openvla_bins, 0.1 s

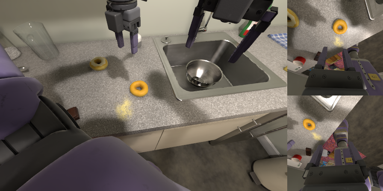R 123 -87 200, 0 58 81, 81 48 -34, 68. L -46 -142 318, -1 58 82, 81 48 -33, 40. Camera 381, 0 -58 -82

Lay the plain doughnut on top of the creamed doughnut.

128 128 128 128 128 128 255 137 139 140 128 128 128 150
